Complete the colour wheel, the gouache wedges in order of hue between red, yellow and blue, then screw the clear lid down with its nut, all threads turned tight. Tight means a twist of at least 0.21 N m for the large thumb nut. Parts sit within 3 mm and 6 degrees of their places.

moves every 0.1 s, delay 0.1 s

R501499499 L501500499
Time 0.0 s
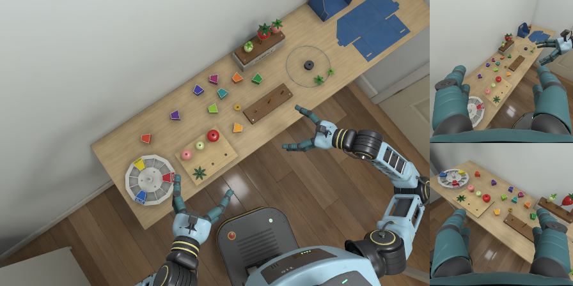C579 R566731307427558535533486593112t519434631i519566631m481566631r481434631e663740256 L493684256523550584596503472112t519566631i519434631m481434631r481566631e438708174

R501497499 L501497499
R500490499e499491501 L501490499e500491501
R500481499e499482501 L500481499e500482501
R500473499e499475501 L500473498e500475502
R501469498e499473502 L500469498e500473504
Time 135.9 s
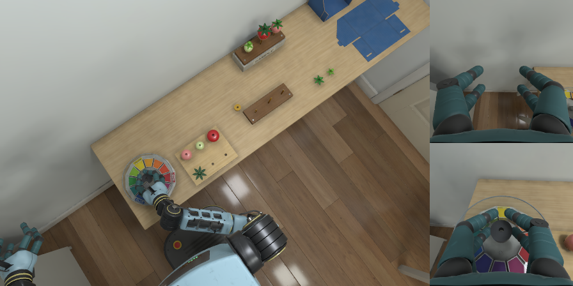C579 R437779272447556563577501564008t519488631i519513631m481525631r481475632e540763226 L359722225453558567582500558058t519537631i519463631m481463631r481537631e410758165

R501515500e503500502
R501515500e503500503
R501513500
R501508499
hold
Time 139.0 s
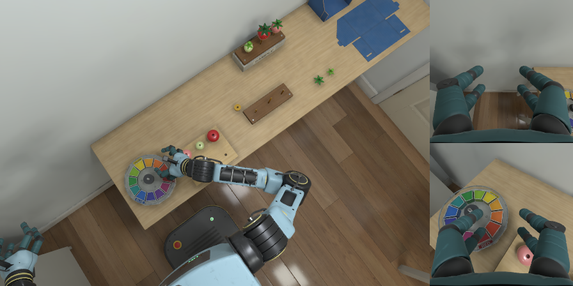C579 R459774289433573515521499598058t519463631i519537631m481537631r481463631e570739264 L359722225453557567582500558058t519537631i519463631m481463631r481537631e411758165

R539494540499466489500
R538494539500465489500
R536495538501465490500
R535495537502464490500
R534496536504464490500
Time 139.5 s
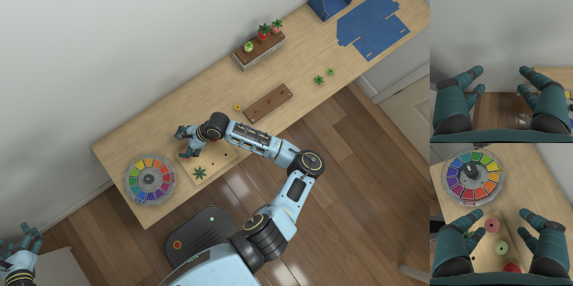C579 R476772305447583482468500595058t519463631i519537631m481537631r481463631e570726275 L359722225453557567582500558058t519537631i519463631m481463631r481537631e411758165

R533496535505464490500
R532497534506464490500
R532497534508464490500
R532497533509465491500
R532497532510465492500
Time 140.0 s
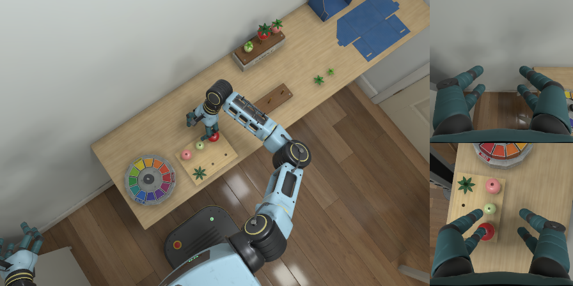C579 R491771320473591469423499564058t519463631i519537631m481537631r481463631e559724282 L359722226453558567582500558058t519537631i519463631m481463631r481537631e411758165

R531498531510465493500
R531498531511464494500
R531498530512464495500
R531499529512464497500
R531501529512465498500
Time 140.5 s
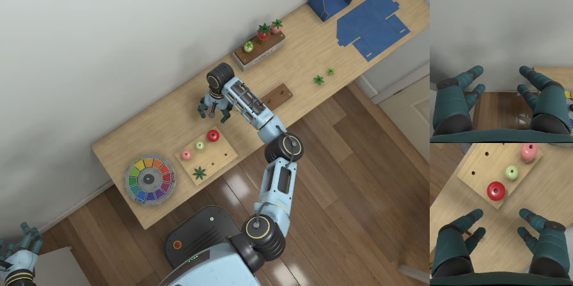C579 R505770334495597475401499514058t519463631i519537631m481537631r481463631e554720286 L359722226453558567582500558058t519537631i519463631m481463631r481537631e411758165

R532503528512465499500
R532508527512465500500
R532514526512465502500
R531527525512466503500
R529539522511468504500
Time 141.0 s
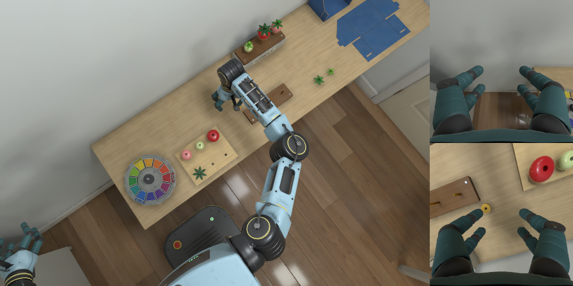C579 R518775346502600492408499461058t519463631i519537631m481537631r481463631e559718286 L359722225453558567582500558058t519537631i519463631m481463631r481537631e411758165

R522546515508477503500
R513545508505487501500
R506532503502494500500
hold
R501505499501500500500
